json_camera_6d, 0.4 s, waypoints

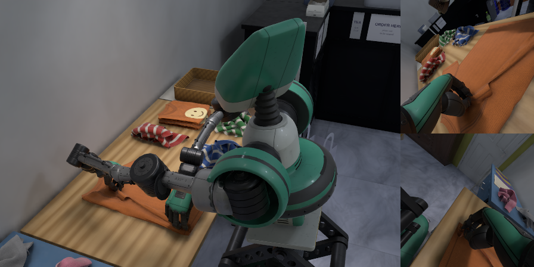R -49 292 1303, 3 83 55, -41 52 -75, 0, tips 15 51 119, 24 58 125, 4 56 124, -13 52 122, -28 54 109. L -305 200 1456, 2 84 54, -72 39 -57, 0, tips 14 -47 121, 21 -58 126, 4 -57 126, -12 -50 122, -28 -52 109. Base. Camera 978, -3 -84 -55
{"right": {"position": [-0.049, 0.292, 1.303], "rotation": [0.913, 0.202, -0.354, -0.407, 0.516, -0.754], "gripper": 0.000, "thumb": [0.015, 0.051, 0.119], "index": [0.024, 0.058, 0.125], "middle": [0.004, 0.056, 0.124], "ring": [-0.013, 0.052, 0.122], "little": [-0.028, 0.054, 0.109]}, "left": {"position": [-0.305, 0.200, 1.456], "rotation": [0.689, 0.379, -0.619, -0.725, 0.388, -0.570], "gripper": 0.000, "thumb": [0.014, -0.047, 0.121], "index": [0.021, -0.058, 0.126], "middle": [0.004, -0.057, 0.126], "ring": [-0.012, -0.050, 0.122], "little": [-0.028, -0.052, 0.109]}, "base": [0.000, 0.000, 0.000]}

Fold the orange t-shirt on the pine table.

{"right": {"position": [-0.050, 0.293, 1.301], "rotation": [0.914, 0.202, -0.353, -0.406, 0.516, -0.755], "gripper": 0.006, "thumb": [0.015, 0.034, 0.124], "index": [0.021, 0.059, 0.126], "middle": [0.004, 0.059, 0.125], "ring": [-0.013, 0.059, 0.122], "little": [-0.027, 0.061, 0.109]}, "left": {"position": [-0.306, 0.202, 1.454], "rotation": [0.688, 0.378, -0.619, -0.725, 0.388, -0.569], "gripper": 0.007, "thumb": [0.015, -0.034, 0.124], "index": [0.021, -0.059, 0.125], "middle": [0.004, -0.059, 0.125], "ring": [-0.012, -0.059, 0.122], "little": [-0.028, -0.060, 0.109]}, "base": [0.000, 0.000, 0.000]}
